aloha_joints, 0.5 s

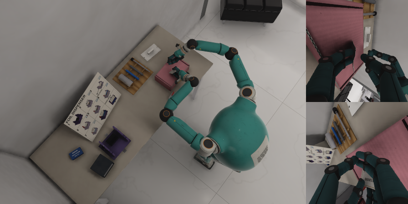R joints 103 63 -52 79 -80 64 -20, 690 -126 136, 36 58 -73, -40 -62 -68, 0, tips 0 -5 145, 12 5 146, -12 3 146. L joints 118 31 -72 100 -142 86 84, 615 -96 125, 79 -15 -59, 58 -10 81, 16, tips 0 17 146, 12 -16 147, -12 -16 147. Torso joints 342. Base. Camera 128 660 1981, 23 -24 -94, -76 -65 -2
[2.060, 0.548, -1.253, 1.740, -2.485, 1.508, 1.467, 0.13, 0.000, 0.017, 0.146, 0.012, -0.016, 0.147, -0.012, -0.016, 0.147, 1.801, 1.099, -0.908, 1.383, -1.395, 1.114, -0.354, 0.00, 0.000, -0.005, 0.145, 0.012, 0.005, 0.146, -0.012, 0.003, 0.146, 0.342, 0.000, 0.000, 0.000]

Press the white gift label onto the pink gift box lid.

[2.042, 0.528, -1.264, 1.674, -2.508, 1.459, 1.447, 0.13, 0.000, 0.017, 0.146, 0.012, -0.016, 0.147, -0.012, -0.017, 0.147, 1.800, 1.099, -0.908, 1.385, -1.396, 1.114, -0.352, 0.00, 0.000, -0.003, 0.144, 0.012, 0.006, 0.145, -0.012, 0.001, 0.146, 0.342, 0.000, 0.000, 0.000]
